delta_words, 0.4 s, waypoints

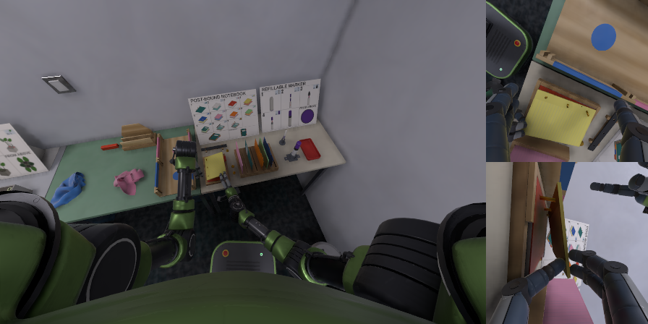R -109 823 418, -42 -13 90, -16 -96 -21, 4, tips 0 -11 144, 12 11 146, -12 10 146. L -265 747 438, 0 100 0, -55 0 83, 126, tips 0 75 145, 12 -74 147, -12 -74 147. Base. Head 2 58. Camera 1648, 0 85 52, 100 0 0

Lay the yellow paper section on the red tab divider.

R right 19 up 1 near 25 tipnear 7 cw 2 tipright 7 close 2t500500499i500497498m500497498 L right 0 B500500500
